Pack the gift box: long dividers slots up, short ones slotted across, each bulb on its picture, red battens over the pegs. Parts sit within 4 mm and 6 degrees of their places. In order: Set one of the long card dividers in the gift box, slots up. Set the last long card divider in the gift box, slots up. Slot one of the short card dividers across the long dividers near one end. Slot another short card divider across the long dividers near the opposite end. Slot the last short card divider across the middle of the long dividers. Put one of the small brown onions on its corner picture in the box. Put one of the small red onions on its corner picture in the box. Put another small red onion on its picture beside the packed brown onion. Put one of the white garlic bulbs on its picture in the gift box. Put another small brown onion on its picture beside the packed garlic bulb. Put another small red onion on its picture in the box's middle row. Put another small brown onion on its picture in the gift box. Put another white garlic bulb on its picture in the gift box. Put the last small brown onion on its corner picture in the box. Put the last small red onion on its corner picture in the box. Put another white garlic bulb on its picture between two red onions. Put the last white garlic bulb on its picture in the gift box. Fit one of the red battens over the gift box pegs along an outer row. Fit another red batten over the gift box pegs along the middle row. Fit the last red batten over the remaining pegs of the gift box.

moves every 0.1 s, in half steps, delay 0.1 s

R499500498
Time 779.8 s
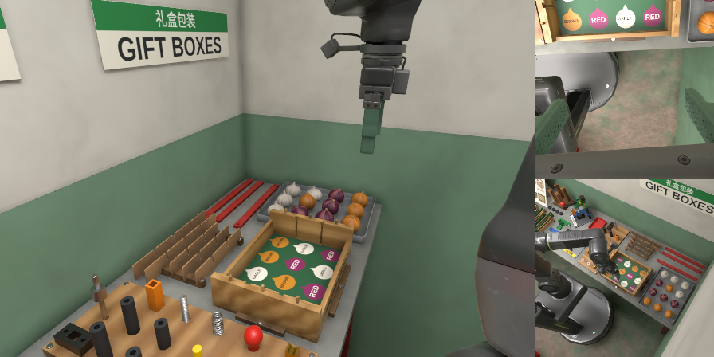C524 R546543390500600500539500592110e555463300

hold
R496498495 B500499500
R496498493 B499497500
R495500491 B499496500
R494500491 B499495500
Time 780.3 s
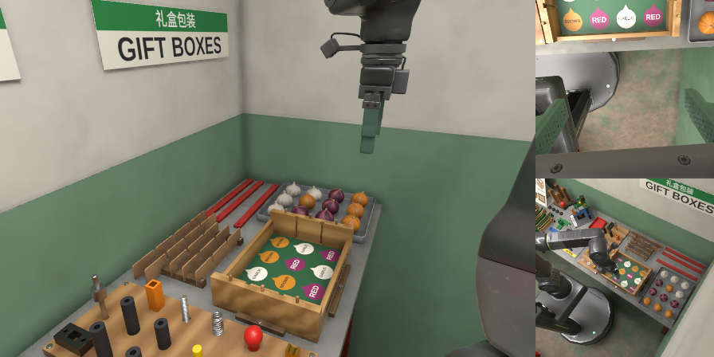C524 R546542389500600500539500592110e555463300

R491500488 B499493500
R490500486 B498492500
R489498484 B498491500
R488498480 B498490500
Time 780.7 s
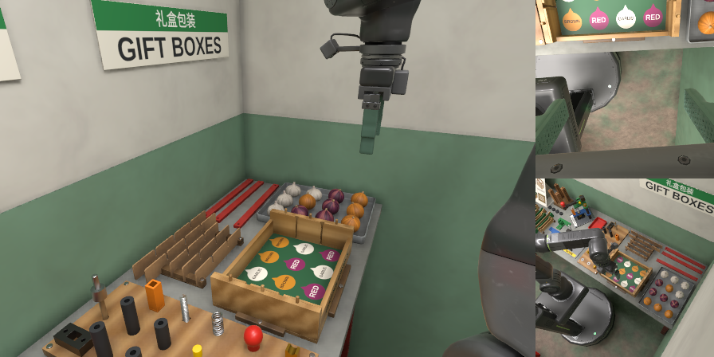C524 R546543390500600500539500592110e557463300

R488500480 B498489500
R486500479 B498488500
R484498478 B497487500
R483500476 B497487500
